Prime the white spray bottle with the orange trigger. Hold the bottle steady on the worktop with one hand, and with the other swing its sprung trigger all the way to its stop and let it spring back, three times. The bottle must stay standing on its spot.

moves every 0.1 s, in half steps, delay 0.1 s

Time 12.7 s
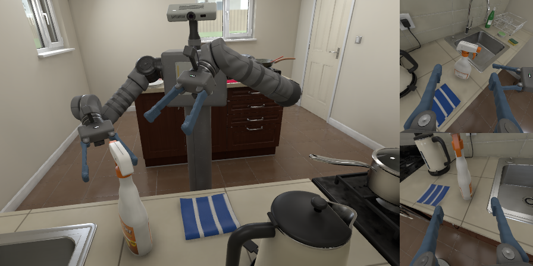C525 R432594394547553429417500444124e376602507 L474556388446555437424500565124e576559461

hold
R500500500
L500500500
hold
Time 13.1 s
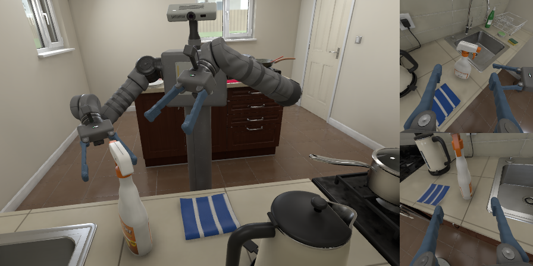C525 R432594394548553430417500444124e376602507 L474556388446556437424500565124e576559461

hold
hold
hold
hold
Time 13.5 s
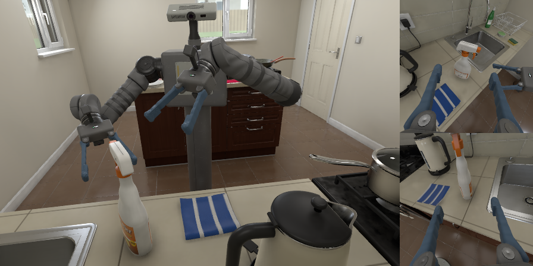C525 R432594394548553430417500444124e376602507 L474556388446556437424500565124e576559461

hold
hold
hold
hold
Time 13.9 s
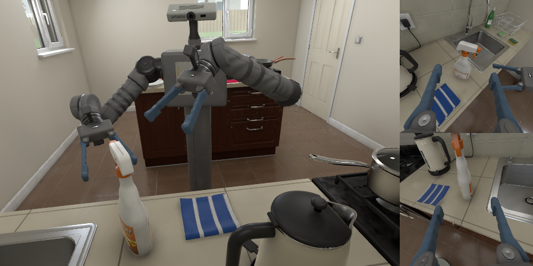C525 R432594394548553430417500444124e376602507 L474556388446556437424500565124e576559461

done
